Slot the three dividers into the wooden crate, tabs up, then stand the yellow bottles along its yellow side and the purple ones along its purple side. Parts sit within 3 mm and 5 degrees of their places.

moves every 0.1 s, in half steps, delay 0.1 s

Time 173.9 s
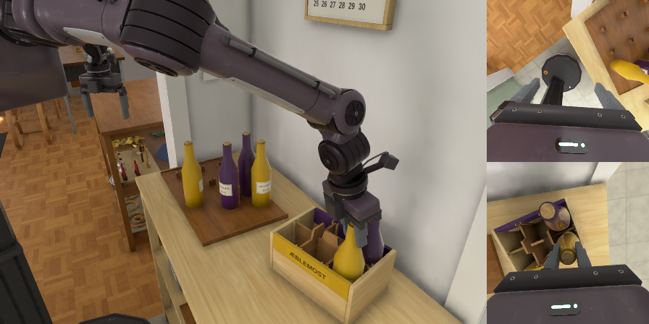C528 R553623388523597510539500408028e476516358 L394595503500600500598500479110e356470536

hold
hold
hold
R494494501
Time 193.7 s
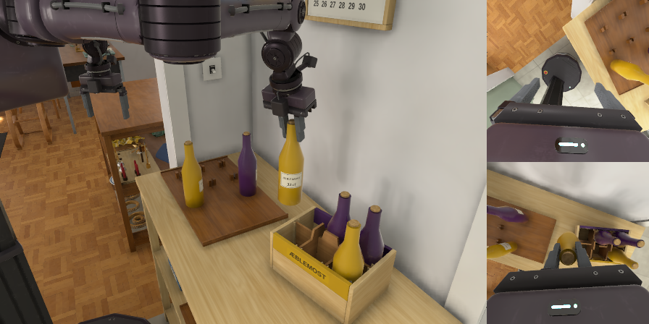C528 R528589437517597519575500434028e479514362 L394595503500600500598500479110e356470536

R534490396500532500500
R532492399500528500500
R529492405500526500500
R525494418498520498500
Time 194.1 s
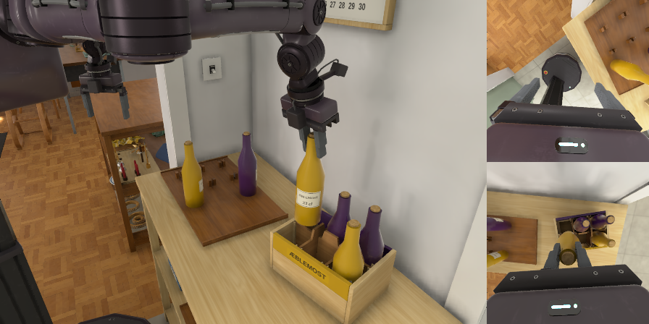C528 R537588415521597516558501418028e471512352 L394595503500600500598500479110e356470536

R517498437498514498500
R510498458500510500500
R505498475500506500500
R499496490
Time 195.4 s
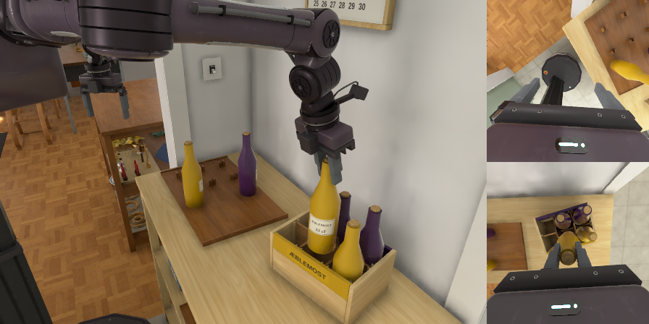C528 R541596401523597512549499413028e468510349 L394595503500600500598500479110e356470536

R496536501
R494550499
R494564499
R494570499
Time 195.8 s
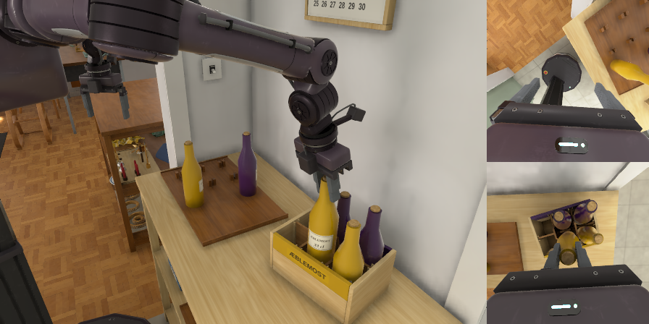C528 R541607402523597512549499413028e470511350 L394595503500600500598500479110e356470536

R496566499
R496550501
R496532501
R496510499
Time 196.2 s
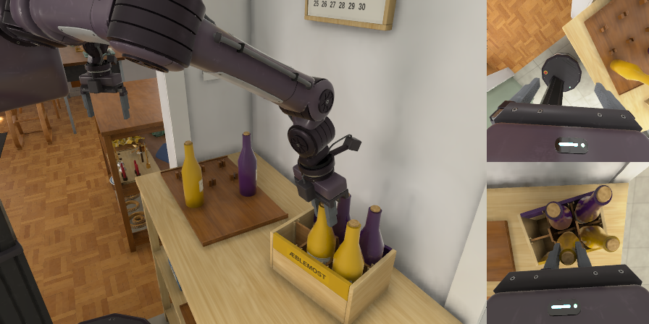C528 R541621402523597512549499413028e473514354 L394595503500600500598500479110e356470536

R494498499
hold
hold
hold
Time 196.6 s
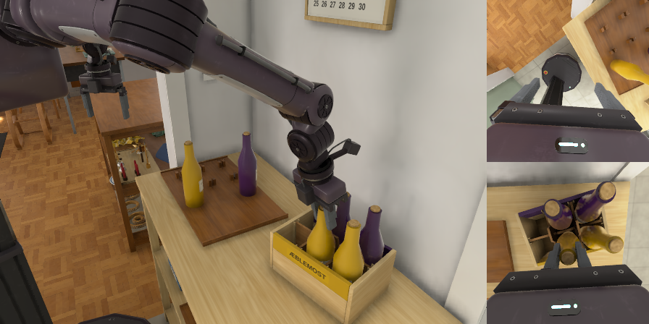C528 R541623402523597512549499413028e474514355 L394595503500600500598500479110e356470536

R496498501
R496502503500500500525
R496502501
hold
hold
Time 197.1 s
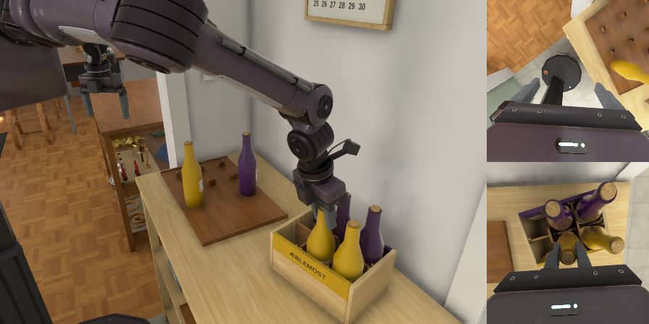C528 R541623402523597512549499413028e474515356 L394595503500600500598500479110e356470536

hold
hold
R496494499
R496478499
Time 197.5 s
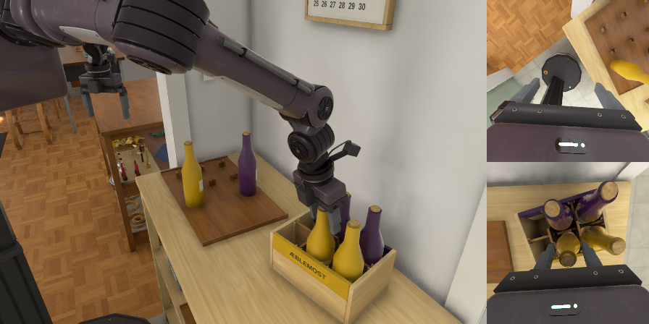C528 R541624402522597512549499413053e475515356 L394595503500600500598500479110e356470536

R496460501
R496440501
R495428507
R491436519500496500500
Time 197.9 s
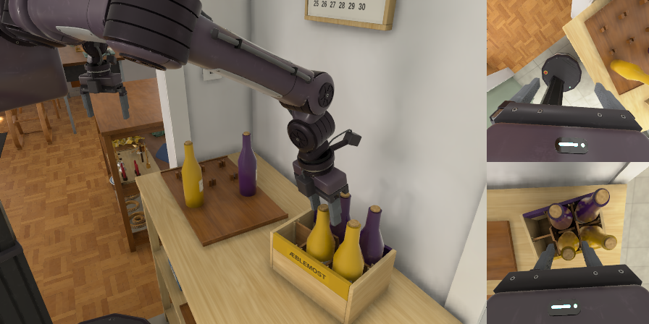C528 R541616402523597512549499413053e472513353 L394595503500600500598500479110e356470536

R483456537500492500500
R472476562500486500500
R464490586500480500500
R457496599500474500500
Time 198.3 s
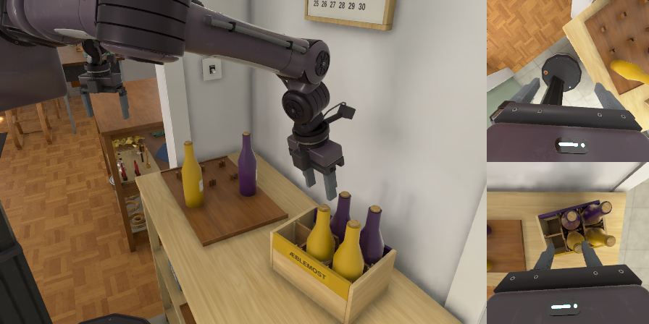C528 R537606410522597513554499416053e472512353 L394595503500600500598500479110e356470536

R456498601500472500500
R456498601500472500500
R454498601500470500500
R454498601502468500500
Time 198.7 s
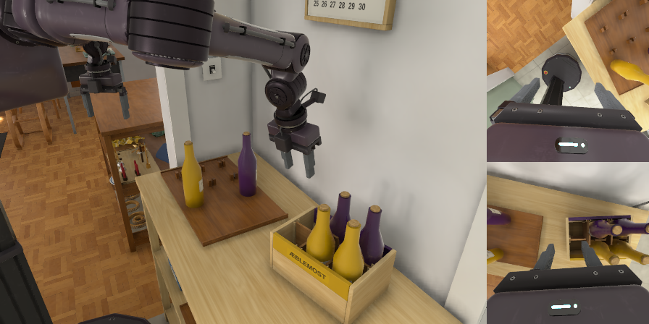C528 R529606432519597517570499429053e478516360 L394595503500600500598500479110e356470536

R456496603502468500500
R456498601500468500500e534514570
R454498601500468500500
R456496601500470500500
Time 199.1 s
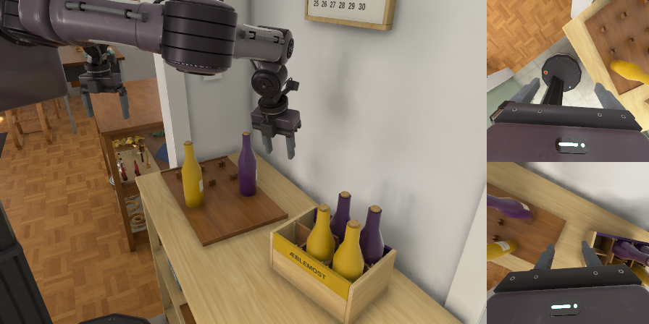C528 R519606455514597522585500448053e484520372 L394595503500600500598500479110e356470536

R454498601500470500500
R454498601500470500500
R455498599500470500500
R457496597502472500500
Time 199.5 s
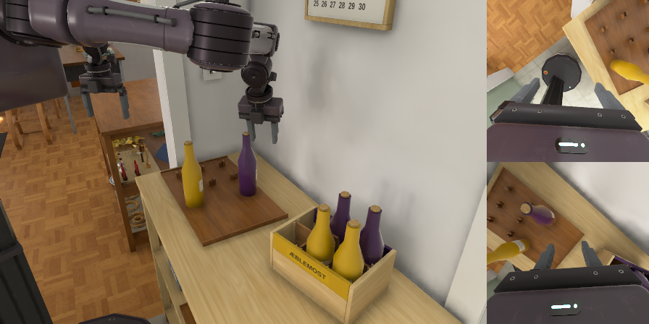C528 R510606477508597524595500469053e489523390 L394595503500600500598500479110e356470536

R456496593502476500500
R462496578500482500500
R472498560500486500500
R481498539500492500500e496496543
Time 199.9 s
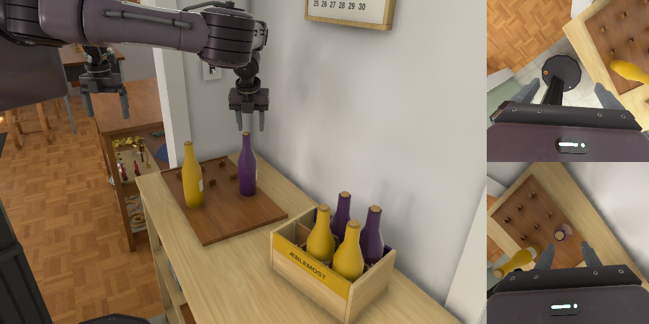C528 R502606497503597525599500487053e490526407 L394595503500600500598500479110e356470536

R487498522502496500500
R493496509
R496498501
hold
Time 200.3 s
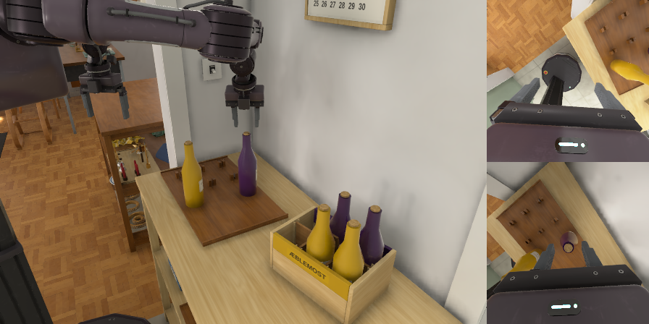C528 R499606503502597526600500491053e490525413 L394595503500600500598500479110e356470536

hold
hold
R498510498
R498522498
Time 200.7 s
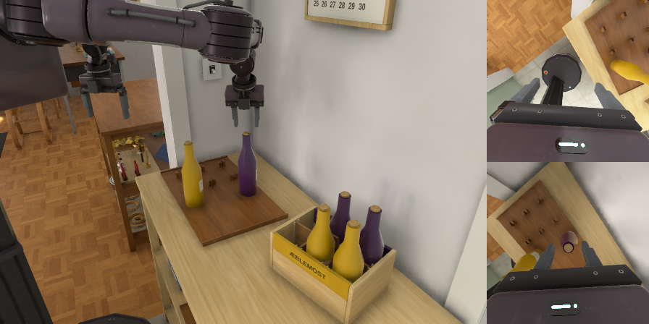C528 R499606504502596526600500491053e490525413 L394595503500600500598500479110e356470536

R498538498
R498550500
R498552498
R496546499
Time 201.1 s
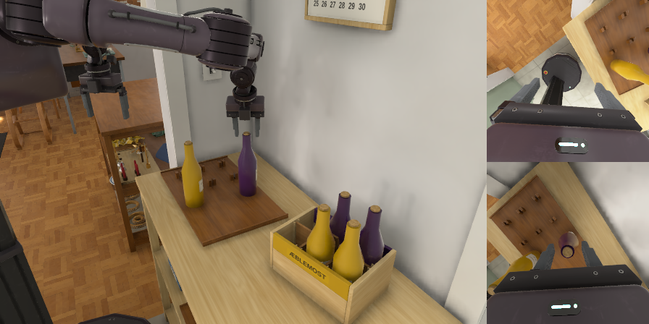C528 R499615504502597526600500491053e489529414 L394595503500600500598500479110e356470536

R498534498500500498500
R498522498
R498508500
R496502499
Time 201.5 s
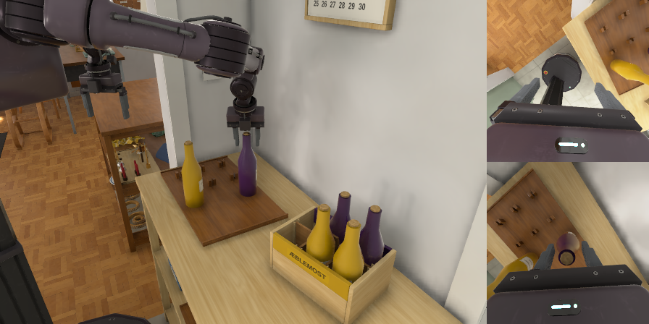C528 R499622503503597526600500491053e488532415 L394595503500600500598500479110e356470536

hold
R498498498500500500460
R498498498500500500460
R498498498500500500460
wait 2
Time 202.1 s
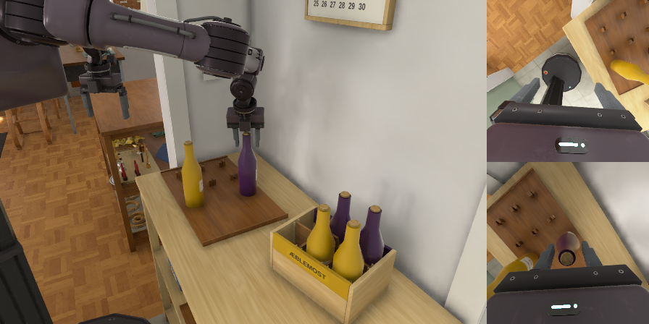C528 R499622503503597526600500491053e488532415 L394595503500600500598500479110e356470536

R496498501500500500460
R496498501500500500468
hold
hold
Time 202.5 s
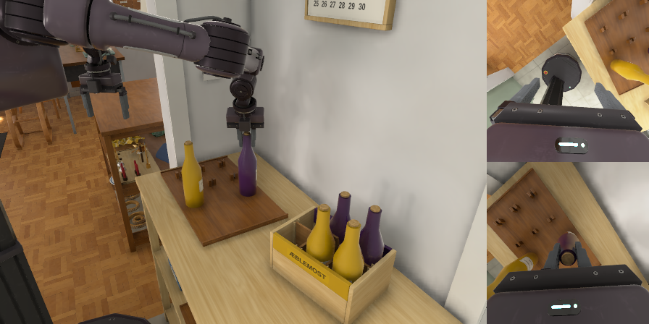C528 R499622504503597526600500491028e488532415 L394595503500600500598500479110e356470536

R498498498
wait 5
R498482498
R498464498
R503442494502502500500
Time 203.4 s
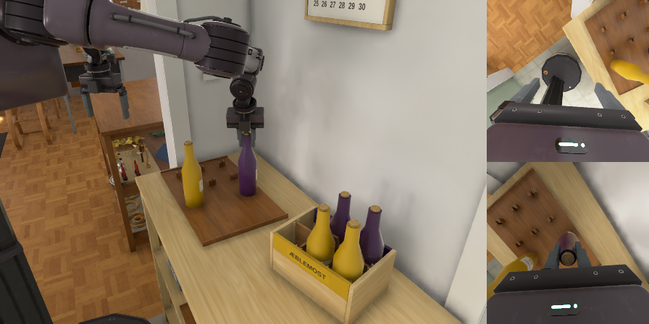C528 R499622503502597525600500491028e488532415 L394595503500600500598500479110e356470536

R507430481502506498500
R522436457500510498500e511468462
R533450435500516500500e509472448
R545458419500520500500e505478435
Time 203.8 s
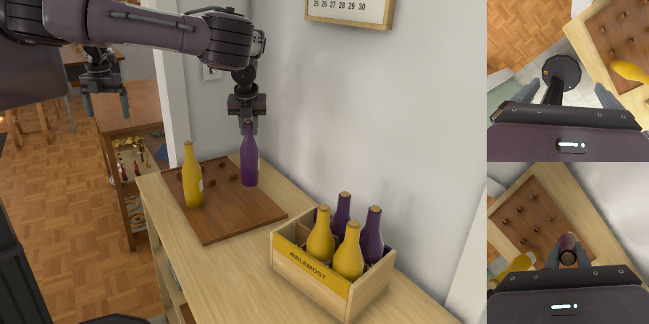C528 R502610499504597526599499487028e490527409 L394595503500600500598500479110e356470536

R549460414500524500500e501480431
R548460412500526500500e497480434
R546460413500528500500
R547458415500528500500
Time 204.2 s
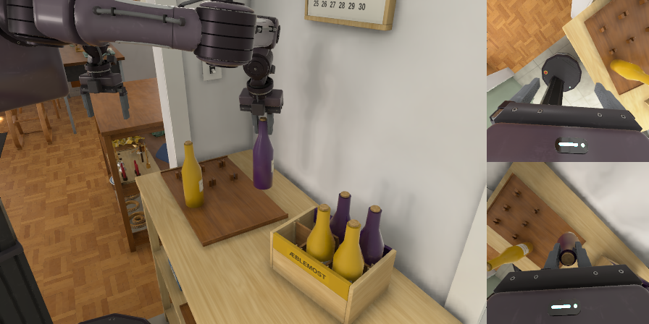C528 R513602480508597524595500469028e490522392 L394595503500600500598500479110e356470536

R546458413500528500500
R546458413500528498500
R546460413500528498500
R548464412500528500500
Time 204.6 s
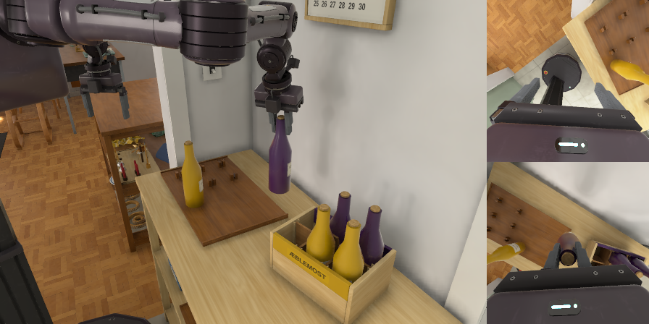C528 R524594461513597522586500450028e487518378 L394595503500600500598500479110e356470536

R548470410500528500500
R546480413500526500500
R545490415500524500500
R536494428500518498500
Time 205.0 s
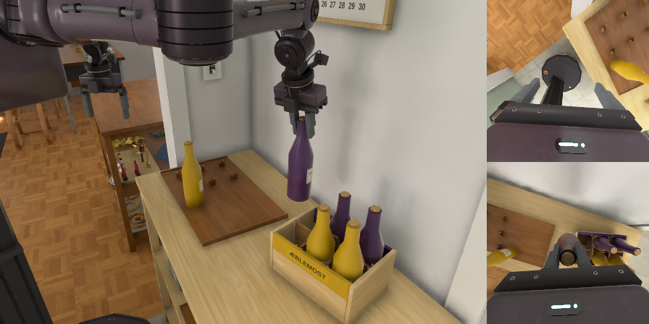C528 R535588442517597519574500433028e482515367 L394595503500600500598500479110e356470536

R527494446500514498500
R515492466500508500500
R507494479500506500500
R501494492
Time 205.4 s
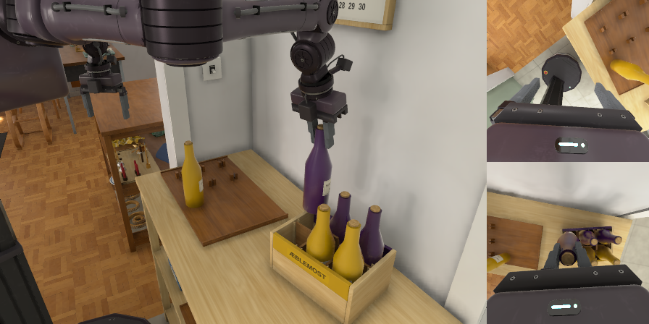C528 R543588429519597517566500425028e479514363 L394595503500600500598500479110e356470536

R497494496
hold
hold
hold
R494506501
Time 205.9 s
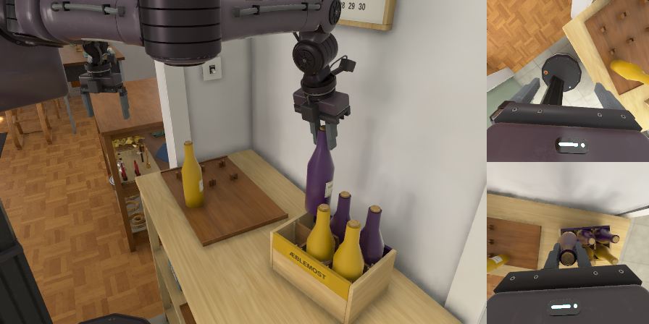C528 R543588428520597517565500424028e479514362 L394595503500600500598500479110e356470536

R494520501498500498500
R494528499
R496530501
R496528499
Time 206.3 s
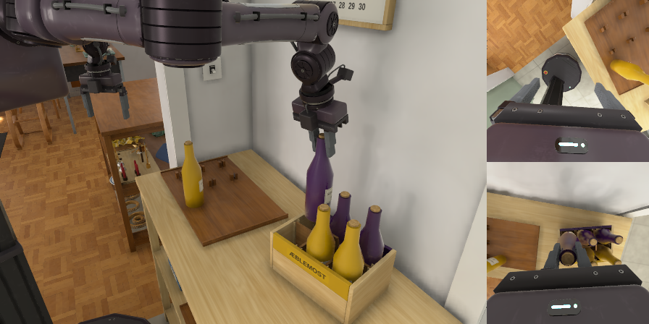C528 R543594428520597516565499424028e479515363 L394595503500600500598500479110e356470536

R496526499
R494532499
R494542501
R496552499
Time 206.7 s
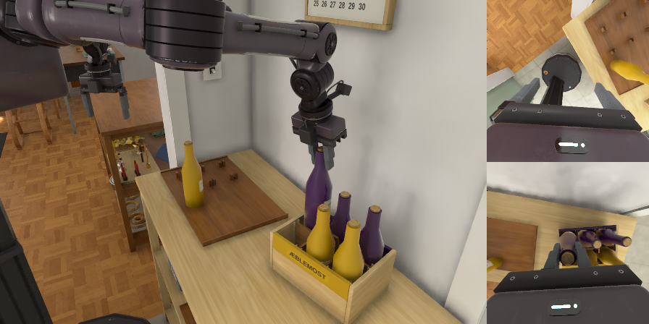C528 R543603428520597516565499424028e480516363 L394595503500600500598500479110e356470536

R498560498
R496560499e513510522
R496554499e511514523
R496536501e511514521
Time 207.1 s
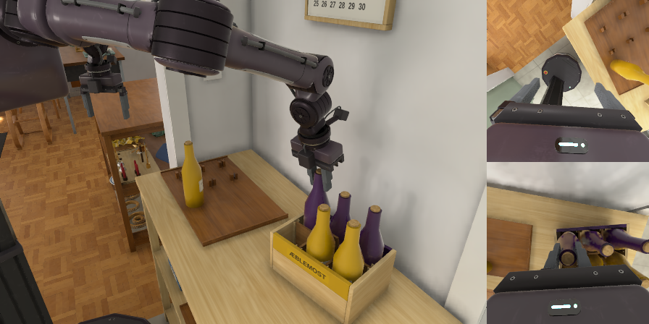C528 R543617428520597516565499424028e481519366 L394595503500600500598500479110e356470536

R492524497
R496504501
hold
hold
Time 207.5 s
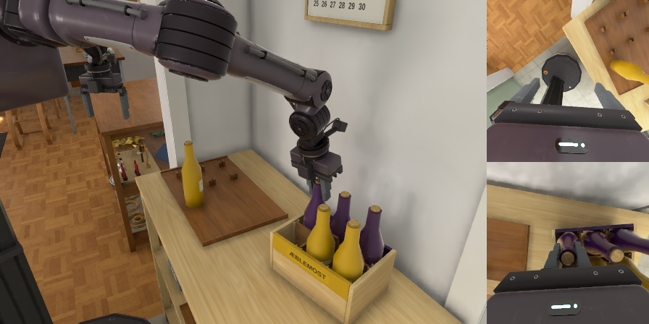C528 R543622428520597516565499424028e482521368 L394595503500600500598500479110e356470536

hold
R496494501
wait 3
R496496499
R494504501500500500525
hold
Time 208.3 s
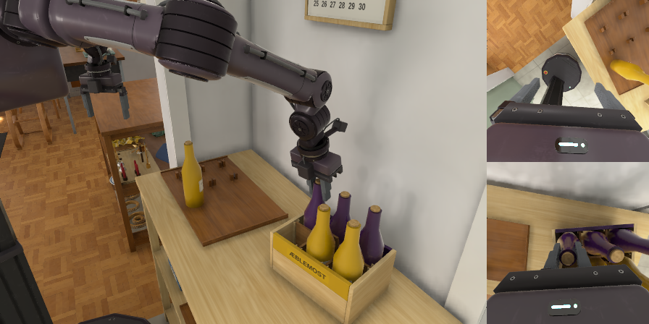C528 R543623428520597516565499424028e482521368 L394595503500600500598500479110e356470536

hold
hold
R498500498
hold
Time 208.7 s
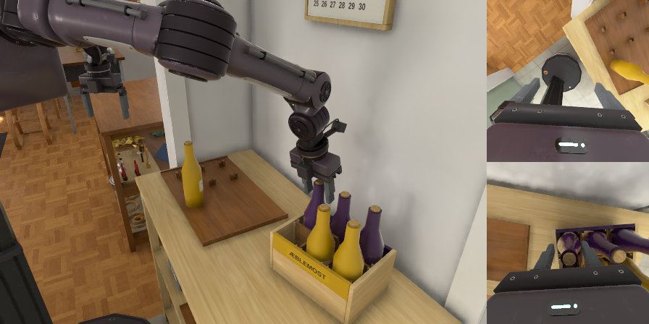C528 R543623428520597516565499424053e483521369 L394595503500600500598500479110e356470536

R496494499
R496480499
R496464501
R496442501
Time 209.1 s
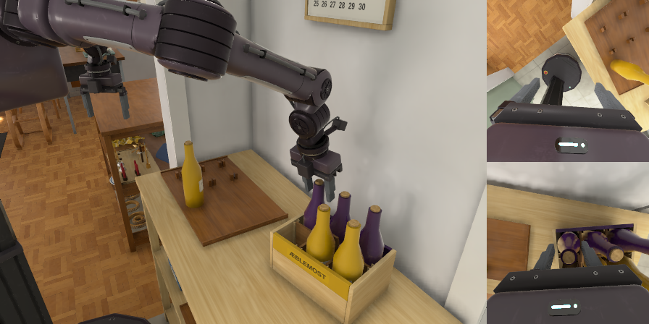C528 R543621428520597516565499424053e482521368 L394595503500600500598500479110e356470536

R492428503500498500500
R481436509500496500500
R467454521500492500500
R446474536500486500500
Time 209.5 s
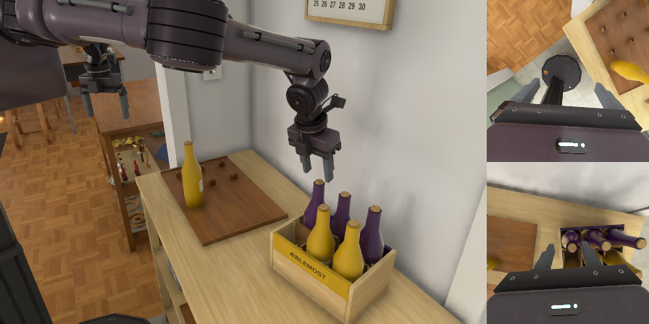C528 R540608430520597517567499426053e481517365 L394595503500600500598500479110e356470536

R426490551500480500500
R413498559500474500500
R410498561500470500500
R408498561500468500500
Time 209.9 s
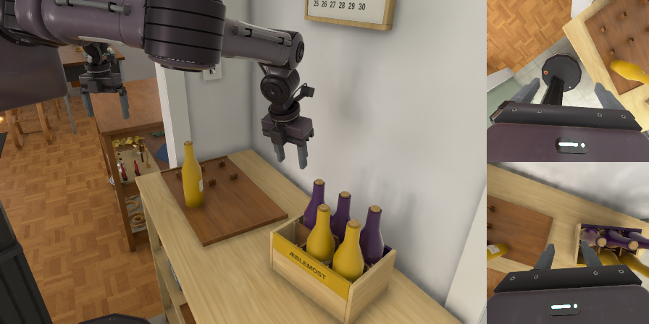C528 R524606441517597520578499438053e480517364 L394595503500600500598500479110e356470536

R408498561500468502500
R408498561500468502500
R408498561500466500500e519506536
R408498561500466500500
